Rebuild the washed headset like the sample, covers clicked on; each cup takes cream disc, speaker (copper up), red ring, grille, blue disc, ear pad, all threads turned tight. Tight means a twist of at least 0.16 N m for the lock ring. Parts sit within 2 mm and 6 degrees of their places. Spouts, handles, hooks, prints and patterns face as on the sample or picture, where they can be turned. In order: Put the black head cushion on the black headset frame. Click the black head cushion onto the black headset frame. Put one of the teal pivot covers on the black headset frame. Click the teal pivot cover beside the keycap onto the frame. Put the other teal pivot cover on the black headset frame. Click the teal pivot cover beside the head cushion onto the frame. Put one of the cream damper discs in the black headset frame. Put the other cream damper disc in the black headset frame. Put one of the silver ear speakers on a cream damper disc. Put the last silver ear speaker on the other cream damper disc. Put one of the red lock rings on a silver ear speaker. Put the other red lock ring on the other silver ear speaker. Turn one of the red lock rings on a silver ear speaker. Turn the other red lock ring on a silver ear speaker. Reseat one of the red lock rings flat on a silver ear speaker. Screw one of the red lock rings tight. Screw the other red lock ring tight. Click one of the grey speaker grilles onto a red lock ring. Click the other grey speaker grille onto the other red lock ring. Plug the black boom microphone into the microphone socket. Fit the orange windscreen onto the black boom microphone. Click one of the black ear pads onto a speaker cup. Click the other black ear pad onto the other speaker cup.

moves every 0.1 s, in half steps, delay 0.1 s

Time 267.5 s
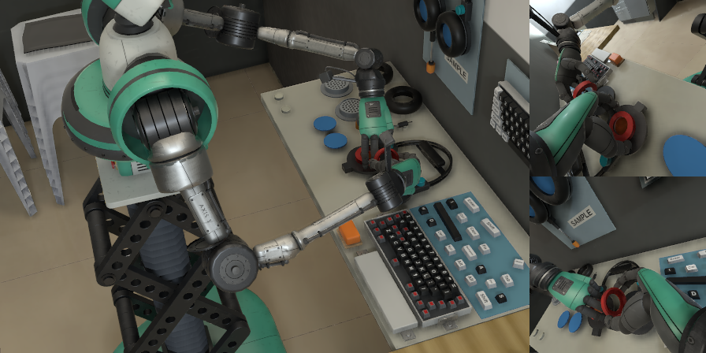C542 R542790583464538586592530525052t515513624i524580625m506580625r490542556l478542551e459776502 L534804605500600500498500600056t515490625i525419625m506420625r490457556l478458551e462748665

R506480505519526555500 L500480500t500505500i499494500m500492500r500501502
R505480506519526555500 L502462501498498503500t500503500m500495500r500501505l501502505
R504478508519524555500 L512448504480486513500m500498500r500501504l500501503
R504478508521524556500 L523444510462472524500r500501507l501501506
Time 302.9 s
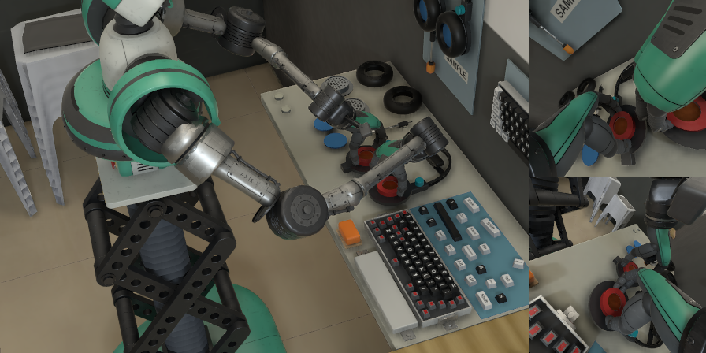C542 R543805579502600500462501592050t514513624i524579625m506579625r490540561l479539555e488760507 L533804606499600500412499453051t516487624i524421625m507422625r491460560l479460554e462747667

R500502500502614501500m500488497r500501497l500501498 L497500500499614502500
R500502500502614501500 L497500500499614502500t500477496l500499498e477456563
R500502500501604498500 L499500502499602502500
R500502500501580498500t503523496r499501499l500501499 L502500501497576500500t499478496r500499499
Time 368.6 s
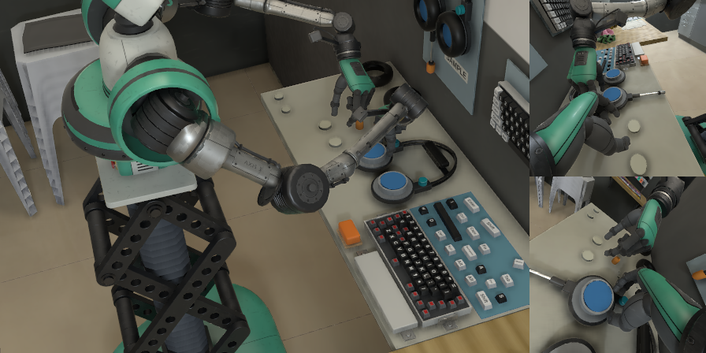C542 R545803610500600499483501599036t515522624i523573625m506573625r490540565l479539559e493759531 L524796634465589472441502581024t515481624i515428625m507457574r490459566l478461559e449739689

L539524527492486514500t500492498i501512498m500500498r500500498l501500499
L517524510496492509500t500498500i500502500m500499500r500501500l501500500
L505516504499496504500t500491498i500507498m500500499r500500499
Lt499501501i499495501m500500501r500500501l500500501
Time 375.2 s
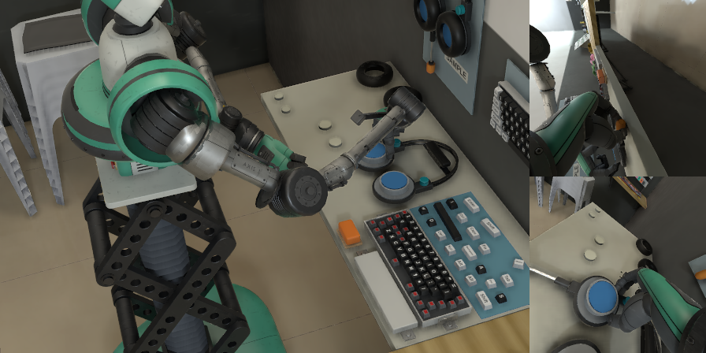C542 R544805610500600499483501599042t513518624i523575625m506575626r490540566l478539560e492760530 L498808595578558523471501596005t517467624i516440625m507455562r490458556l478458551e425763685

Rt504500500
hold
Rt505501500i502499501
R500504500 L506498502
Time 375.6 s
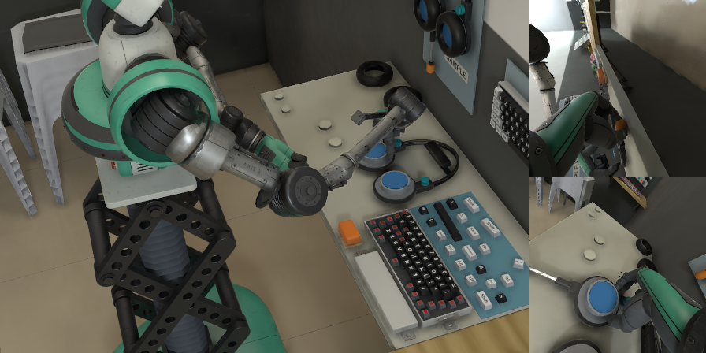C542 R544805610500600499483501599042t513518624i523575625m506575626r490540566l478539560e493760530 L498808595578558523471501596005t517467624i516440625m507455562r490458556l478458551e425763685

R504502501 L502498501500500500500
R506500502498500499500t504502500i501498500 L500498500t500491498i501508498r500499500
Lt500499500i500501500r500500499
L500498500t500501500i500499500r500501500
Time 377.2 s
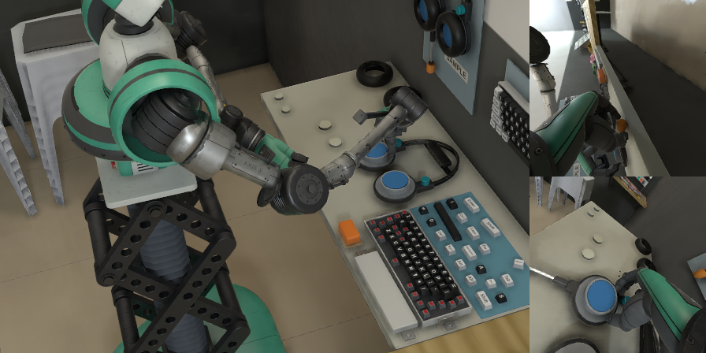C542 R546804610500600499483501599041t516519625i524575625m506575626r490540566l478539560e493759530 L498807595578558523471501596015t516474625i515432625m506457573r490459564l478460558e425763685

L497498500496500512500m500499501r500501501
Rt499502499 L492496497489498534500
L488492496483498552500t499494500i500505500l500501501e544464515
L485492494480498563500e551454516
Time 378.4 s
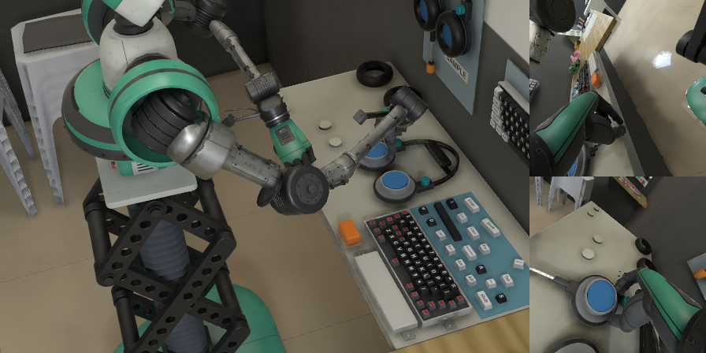C542 R546804610501600499483501599040t515520624i523574626m506575626r490540566l478539560e493759531 L492806593525597507470500595000t515461625i516445626m506456574r490460566l478461559e439750689

Lt501491497i501509497m500500499r500500499l501500499
Lt502485495i503516494m500500497r500500497l501500497
Lt500494499i500503499
Ri501500500 Lt500497499i500498500m500500497r500500497
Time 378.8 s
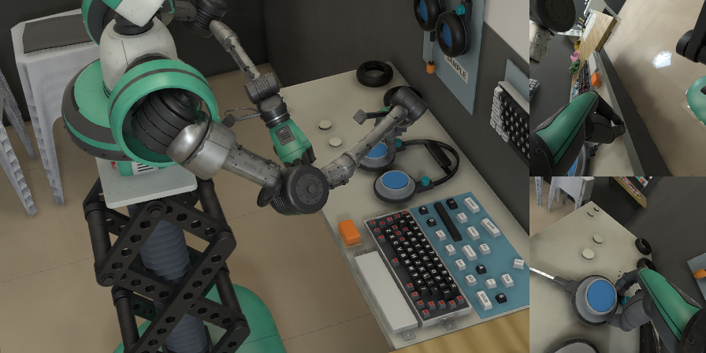C542 R546804610500600499483501599041t515519625i523575625m506575626r490540566l478539560e493759530 L492807593525597508470500595000t515460625i518451625m506456572r490460563l479461557e439750689

Lt500497499i499498500m500500499r500499500l500499500
Lt501494498i501505498r500499500
Rt500500499 Lt501494498m500500499r500499499l500499499
L503500502m500500498
R500502500 L506500502r500500498
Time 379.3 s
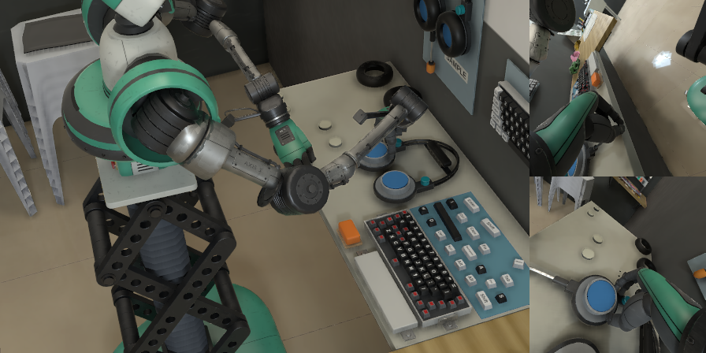C542 R546804610500600499483501599041t515519625i524575625m506575626r490540566l478539560e493759530 L492807593525597508470500595000t515459624i517448626m506456571r490459563l479460557e439750689

R498504499 L510500503l500500499
R497504498i499500500 L510500503m500500499
R492504497 L510500503i501505499
R491506496 L509500504
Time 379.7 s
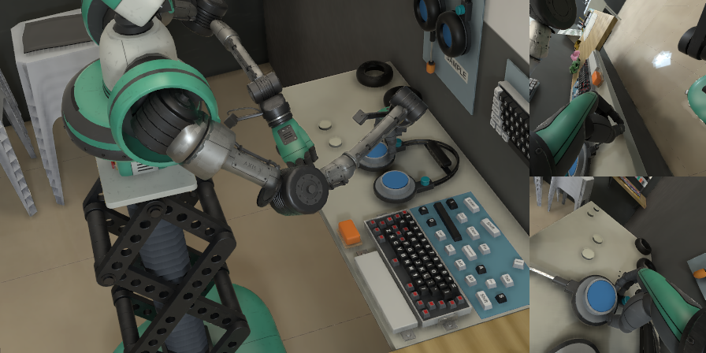C542 R545805610501600499484501599041t515519624i523575625m506575626r490540566l478539560e493760530 L494807594525597507470500595000t516458624i517447626m506456569r490459561l478460555e440750689

R489506494t501500501 L511500506t499494498i501507498
R488508493i501500500 L515500506t500487495i502514494r500499499
R485510494i502499500 L517500508t500482493i503519492m500500498r500499498l500499498
R485510494 L517500508m500500497r500500497
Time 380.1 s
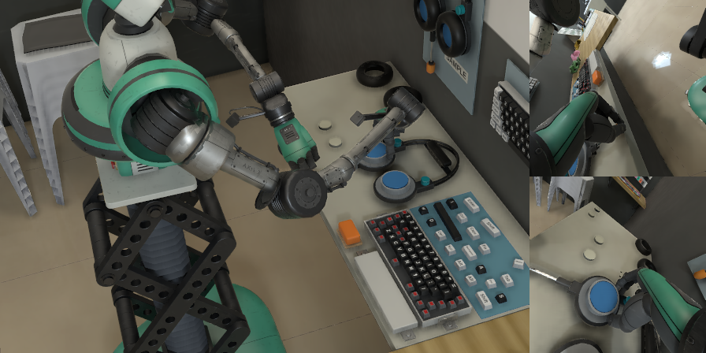C542 R544805610501600500484501599042t513519624i522577625m506575626r490540566l478539560e492761529 L495807594524597507470500595000t518458624i518448626m506456568r490459561l478460555e440749689

R483512492t505500501i502496500 L520500510r500499497l500499498
R483512492t507501501 L524500511t499482493m500500497l500499498
Rt508501500i502493500 Lt499481493m500499498r499499498
R486514495t511502500 Lm500499498r499499498
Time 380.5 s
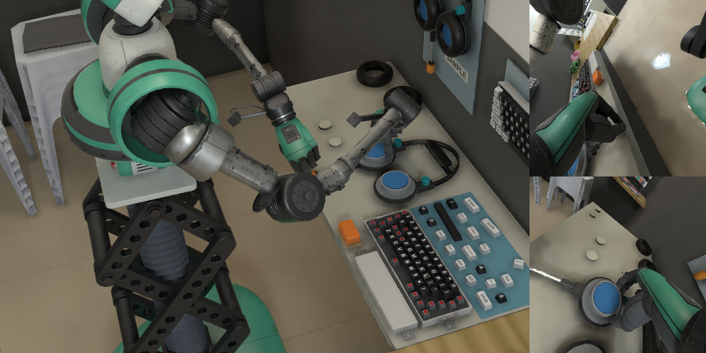C542 R543804609502600500484501599045t509518625i522580626m506575626r490540566l478539560e491761527 L495807594523597506470501596000t518458624i517449626m506456564r490458557l478458552e441749689

Rt512502500i503491499
Rt510504500i503496500m500499500 Lt499482493
R489512494t506507499i502497499m500497499
R506506502499498502500t502502500i501499500m500499500 L514500508501498498500i503518493
R524500508500500500500t500499500i500499500m500502500 L504500505
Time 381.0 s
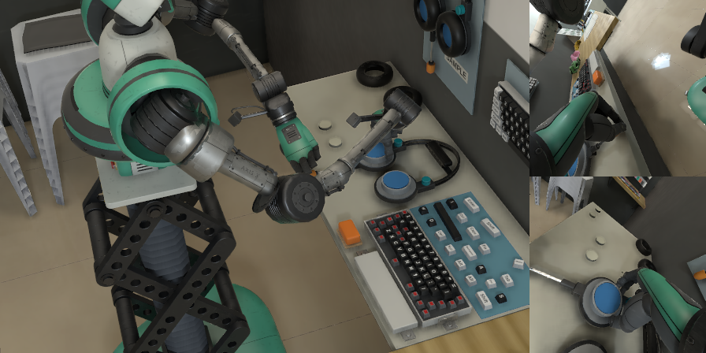C542 R543805609502600500485500599044t509519624i522582625m506574625r490540566l478539560e491761528 L495807594523597507470501596000t518457625i516448626m506455563r490457556l478458551e441749689

R523498510t500497500i500500501m500503500 L490500500t499485495i503516494
Rt499497500i499501500m500504500 L478500493499500502500t499488496i500512496m500500501r500500501l501501500
R502498501t499496500i499503500m500503500 L476498489t499492497i498507497m500501502r500501502l501501502
R500498500t500493500i500506500m500506500 L477498490t499494498i498505498m500501505r500501504l501502503
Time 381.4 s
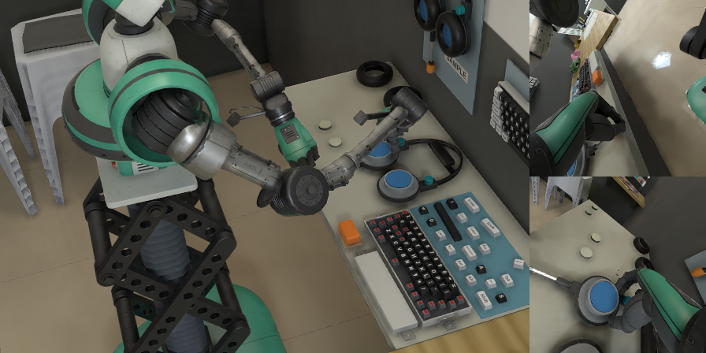C542 R547804610502600500485500599048t510516624i522581626m506577625r490540566l478539560e493760530 L494807594523597507470501595000t516458625i519449626m506455563r490457556l478458551e440750689

Rt503489500i501510500m500511500 L486500495500502500500t500498499i500501500m500501506r500502505l501502504
Rt504492500i501507500 Lt500497499m500500506r500501506l501501504
Rt504495500i501502499 L500500500t500491497i501507498m500500505l500501504
Rt503499500i501497499 Lt501488496i502511496m500500497r500499497l500499498
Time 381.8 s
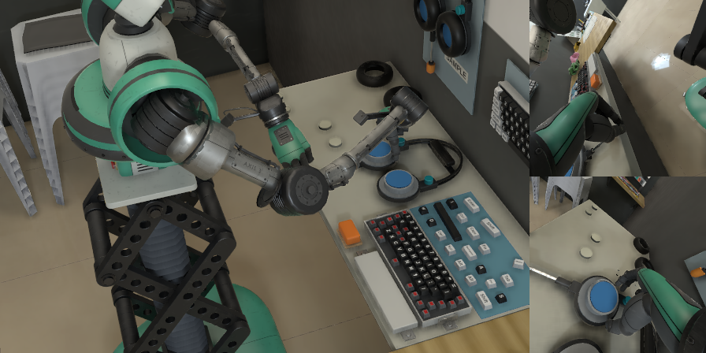C542 R547804610502600500485500599067t512507624i523591626m506587625r490540566l478539560e493760530 L491807593523597506471501596000t515460625i516448626m506456570r490459562l479461556e439750689

Ri501498500 Lt500494498i501505498m500500497r500500497l500500498
Lr500500497l501499498
hold
Li501504499
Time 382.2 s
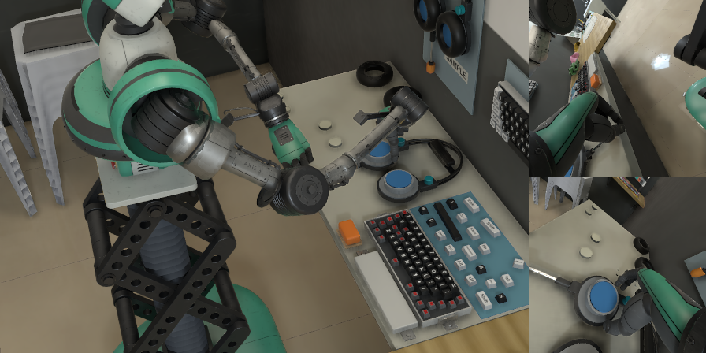C542 R547804610502600500485500599068t515505624i524589626m506588625r490540566l478539560e493760530 L491806592523597506471501596000t515458625i517447626m506456568r490459560l479460555e439750689

Lt500500499i500499501m500500503
Lt499517503i499481503m499501518r500500501
Lt499531503i502466502m499479546r500500502l500500501
Lt501543501i504453498m500454552r500502503l500500502
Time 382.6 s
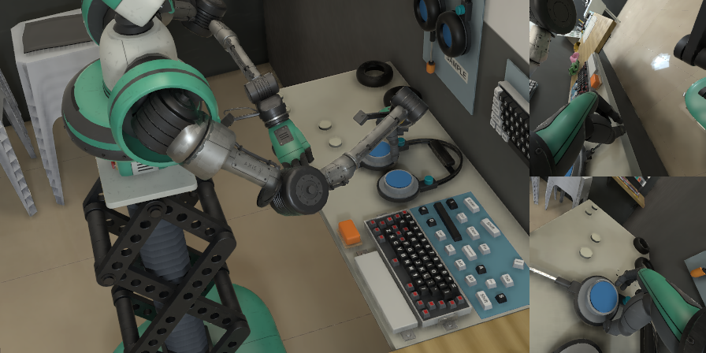C542 R547804610502600500485500599068t515505624i524589626m506588625r490540566l478539560e493760530 L491806592523597506471501596004t514467626i516438628m505458580r490459561l479460555e439750689

Lt501536497i507464496m501445535r500502503
Lt501526495i504483497r500501503l500500502
Li503492497m501480500
Lm500488499l500500502
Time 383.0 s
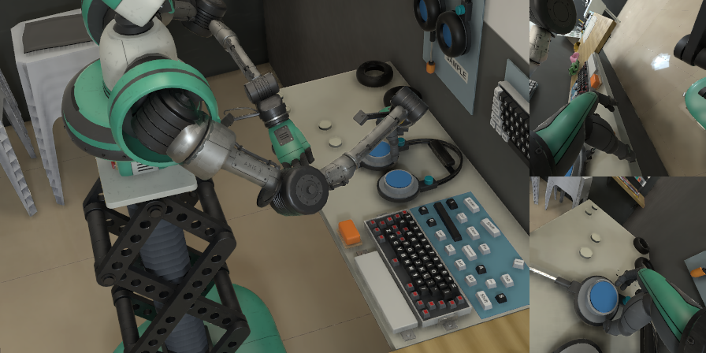C542 R547804610502600500485500599068t515505624i524589626m506588625r490540566l478539560e493760530 L491806592523597506471501596093t515509624i522398625m506403626r490461564l478460557e439750689

Lr500499501
R500490500 L500490500499494502500m500496500r500499501l500501501
R500474500 L500470500496484499500i501496499
R500448497500502500500 L507452508491466498500t500498501i501498499m500502500
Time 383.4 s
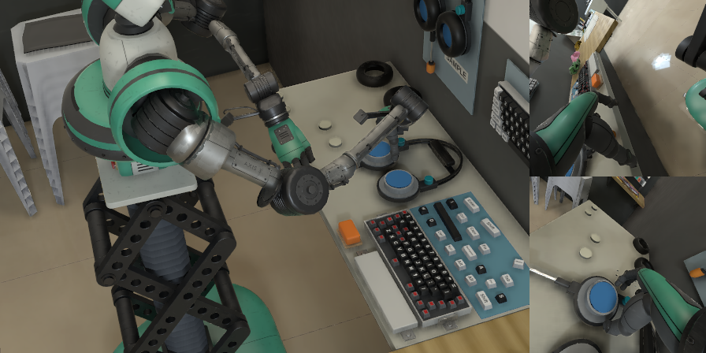C542 R547803610502600500485500599068t515505624i524589626m506588625r490540566l478539560e493760530 L491805592522597506468501595096t515513623i523398625m506394625r490460566l478460559e439750689

R499420494500504500500 L520438520486446499500
R503416472500506500500 L540444540482432501500
R505440434502506501500 L564468564480426500500i500497499
R507472395500508503500 L582490580481426498500
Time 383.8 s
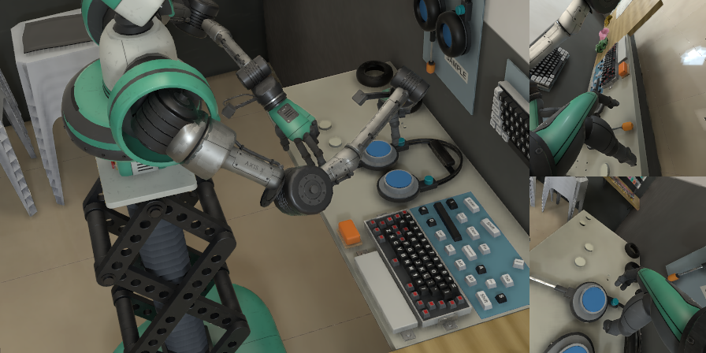C542 R547788607502600500488500599068t515505624i524589626m506588625r490540566l478539560e495757527 L497794598520598504433511574096t515511624i524400626m506396625r490460566l478461559e435752691

R509492376500508503500 L588500586481426498500e482510501
R509500369500508503500 L588500586481424498500e492512494
R509502369499508502500 L588502586481424498500e501516486
R509500372499508502500 L588502586481424498500
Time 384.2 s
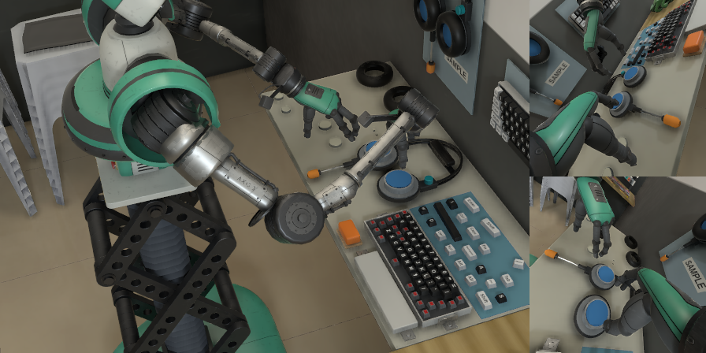C542 R549786581501600501494499600068t515505624i524589626m506588625r490540566l478539560e491758510 L515794616519598500405518527096t515511624i523398626m506396625r490460566l478461559e430754691

R508500373499506502500 L588500586481426498500
R509502372499506502500 L588500586481426498500
R509502372499506502500 L588500586481424498500
R508500373499508502500 L588500586481424498500e550510457
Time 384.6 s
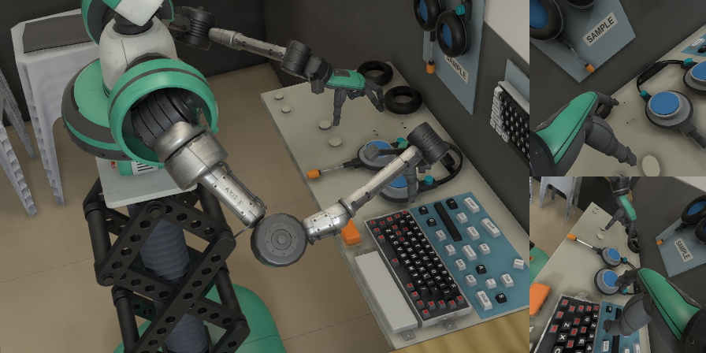C542 R551786551501600500499500600068t515505624i524589626m506588625r490540566l478539560e482754490 L536794636520598496408517465096t515511624i523398626m506396625r490460566l478461559e436760683

R508500373499508502500 L588500586481424498500e558502454
R506508389498506503500 L588500586481424498500e565496447
R505520424498506503500 L587500584481426498500e574486438
R503528457 L576506572483432500500e572478439
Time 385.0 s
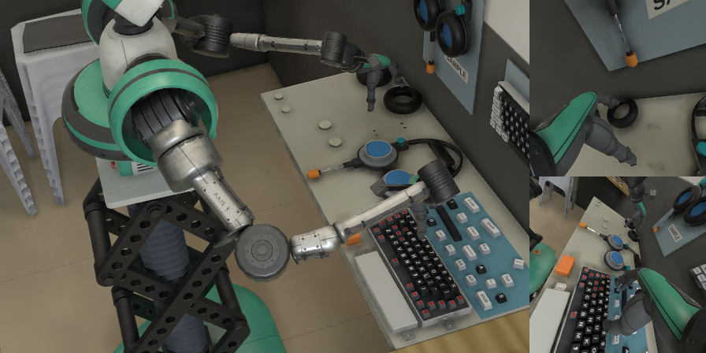C542 R552787530499600500504500600068t515505624i524589626m506588625r490540566l478539560e477750483 L551794652523597493435510425096t515511624i523398626m506396625r490460566l478461559e445760676

R502522484 L553520550486442499500
R500512497 L529526527490458500500
R499504502 L512520511496476499500
L503510502498490499500
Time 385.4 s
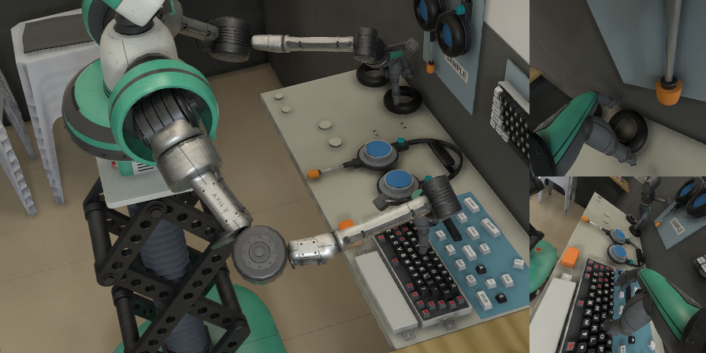C542 R552791527499600500505501600068t515505624i524589626m506588625r490540566l478539560e476750481 L561798662525597492467501406096t515511624i523398626m506396625r490460566l478461559e457756665

hold
hold
L500500497500500500500
hold
L500500500
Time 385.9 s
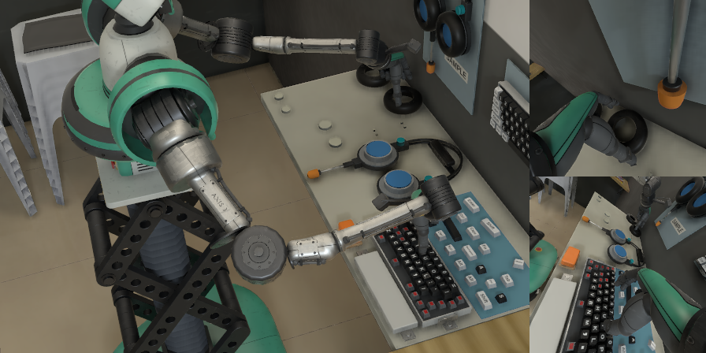C542 R552791527499600499505501600068t515505624i524589626m506588625r490540566l478539560e476750481 L561799662526596493469501405096t515511624i523398626m506396625r490460566l478461559e458756663

hold
hold
L500512500t500501500i500497499m500499500
L500526500t500502499i500496498m500498500
L499534502499500502500
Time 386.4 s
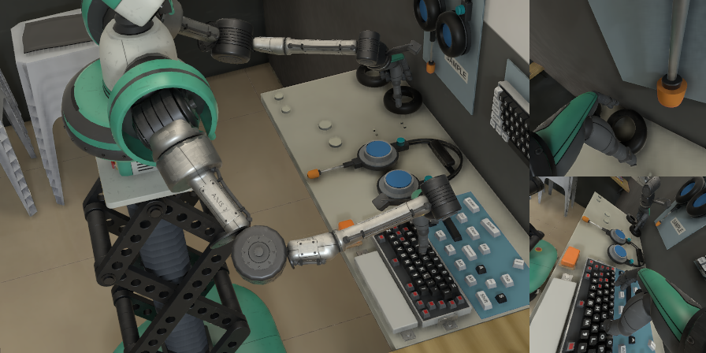C542 R552791527499600499505501600068t515505624i524589626m506588625r490540566l478539560e476750481 L562802662525596493469501405096t515512623i523398625m506395625r490460566l478461559e458756662

L500530500
L500522500
L500512500
hold
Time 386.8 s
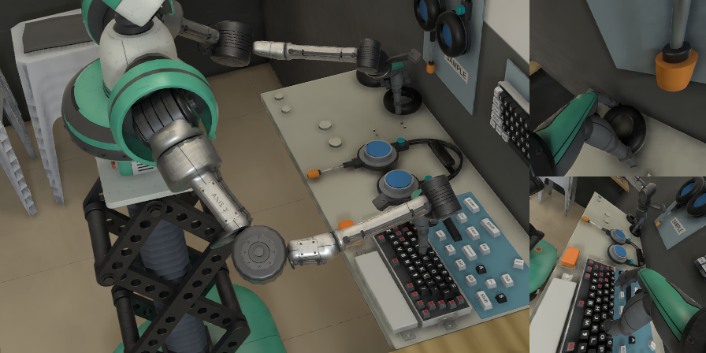C542 R552791527499600499505501600068t515505624i524589626m506588625r490540566l478539560e476750481 L562807662525596492469500405096t515513622i523398626m506394625r490460566l478461559e458757661

Li501495498
Lt500495502i501497499m500503500
L500502500i500498499m500509500
Lt500490503i500502501m500504501l501500500
Li499504501r500500499l501500499
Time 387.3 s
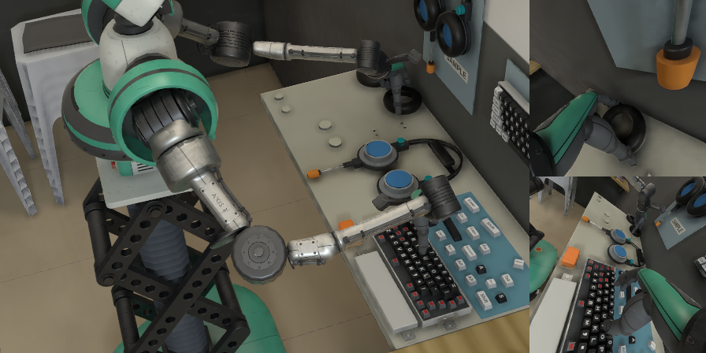C542 R552791527499600499505501600068t515505624i524589626m506588625r490540566l478539560e476750481 L562807662525597492469500405096t516511624i524397625m506399625r490460566l478461559e458757661

Lt499490502i500505501m500501500r500500498
Lt499491502m500504500r500500497l500500498
Lt499490502i500507502m500505500
Lt499488502i499508502m500506501r500499498l500500498
Lt500487502i499509502m500507501
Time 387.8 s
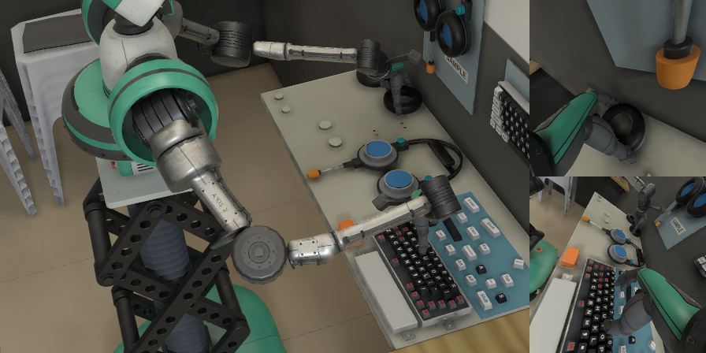C542 R552791527499600499505501600068t515505624i524589626m506588625r490540566l478539560e476750481 L562807662525597492469500405095t515508624i524398625m506398625r490460563l479461557e458757661

L500498500
L497482500500504500500t501484502i499509502m500507500r500500499l500499499
L492462497498510499500
L478438489498530499500t501482502i499510502m500508500r500500499
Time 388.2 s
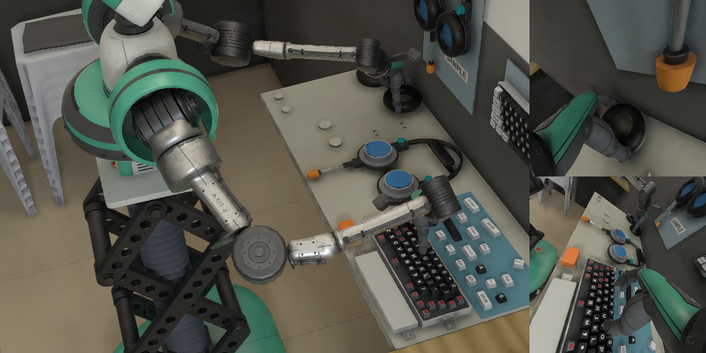C542 R552791527499600499505501600068t515505624i524589626m506588625r490540566l478539560e476750481 L561805662525597491467500405093t515507624i524399626m506399626r490459562l478460556e458757662

L463424472500550500500t501481503i499512503m500509501e455504566
L458440440500564500500t501480503m500510501r500500499e455504559
L463470407499568502500t501479503i499513503l501500499e466506535
L470492387499568502500t501477503e479508514
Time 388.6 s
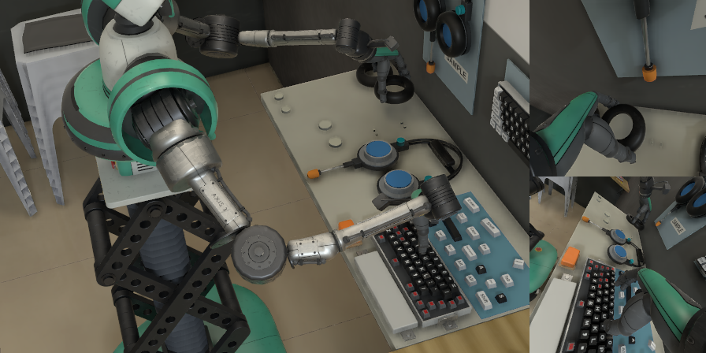C542 R552791527499600499505501600068t515505624i524589626m506588625r490540566l478539560e476750481 L553792650520596482431500427093t515508624i524400626m506400626r490459561l478460555e448759674

L474498382499568502500t501474503i499513502m500510500r500499499
L478500380499568502500
L482498381499566502500t501472503i499514502m500511500l500500499
L489498379499566502500
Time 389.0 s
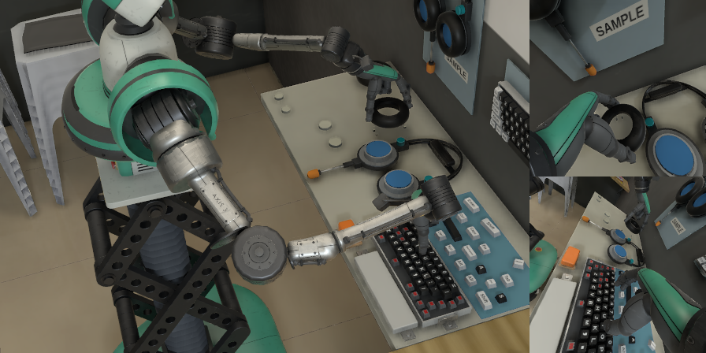C542 R552791527499600499505501600068t515505624i524589626m506588625r490540566l478539560e476750481 L548792628509597476408499462093t515507624i524400626m506400626r490458560l479460554e447760674

L495498378497566500500t501470502i498515503m501513500r499500499
L503500377497568500500t501469502i498516503m501514500e542484464
L509500379497566500500e551476453
L513498380500564500500t501468502i498519503m500516500r500500499l500499499
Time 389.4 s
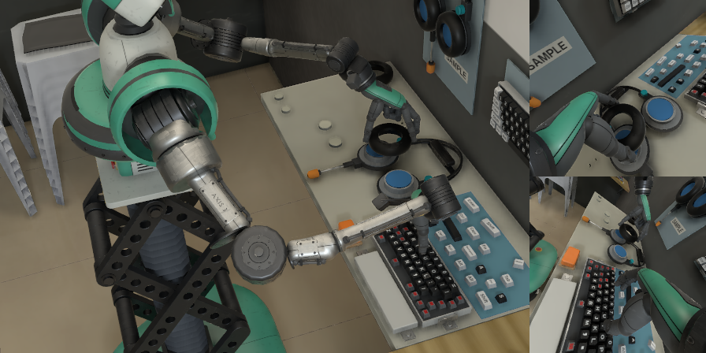C542 R552791527499600499505501600068t515505624i524589626m506588625r490540566l478539560e476750481 L547792603496596474400499509092t515506624i524399626m506400626r490458559l479460554e453758668

L513500387498562499500t501467502
L508514416498552499500t501465502i498520503m500517500r500499499
L506526452498540499500t501464501i498520503r500499499
L505526481500524500500t501463501i498521503m501518500
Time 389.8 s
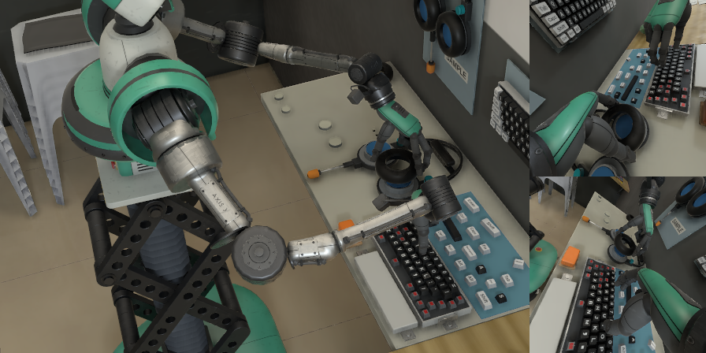C542 R552791526499600499505501600068t515505624i524589626m506588625r490540566l478539560e476750481 L548794582486596477414499550092t515507624i524400626m505400626r490458558l478459553e464753652

L501516496500512500500t501461501i498522503r500500499
Lt501460500m501519499l500500499
Lt502459500i498523503m501520499
hold
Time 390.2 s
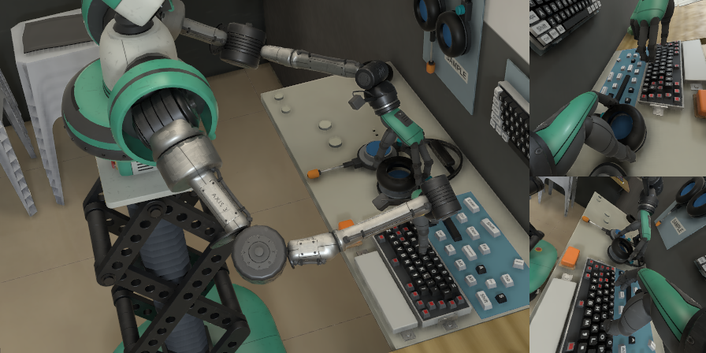C542 R552791527499600499505501600068t515505624i524589626m506588625r490540566l478539560e476750481 L549797581485596478417499555092t515506625i524399626m506400626r490458557l478459552e465752651

Lt502457500i498525503m500522499r500499499
Lt502456499
hold
L500500500
Li497526503m501523499r500500499
hold
L501502498498500499500
L501506498
L500510500498500499500
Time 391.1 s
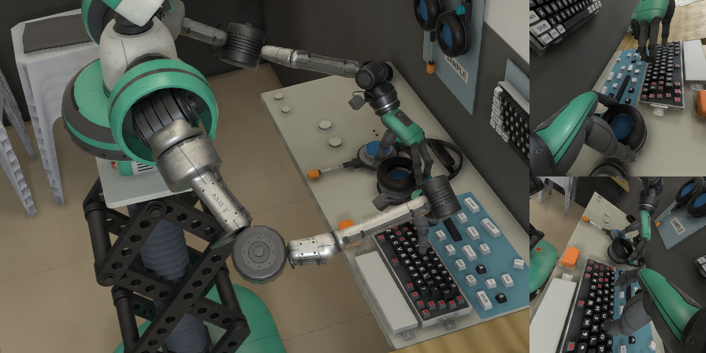C542 R552791527499600499505501600068t515505624i524589626m506588625r490540566l478539560e476750481 L549797581485596478416500555092t515506625i524400626m506400626r490457556l478459551e465752651

L500510500
L500510500
L500508500
L500510500
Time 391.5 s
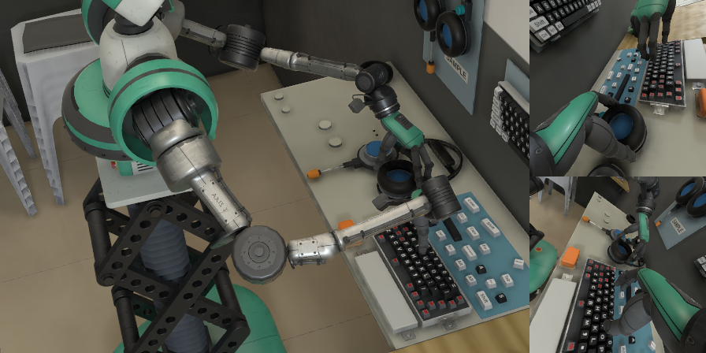C542 R552791527499600499505501600068t515505624i524589626m506588625r490540566l478539560e476750481 L549799581485596477416500555092t515506625i524400626m506400626r490457556l478459551e464753650

L500510500
L500510500
L500508500
L500510500
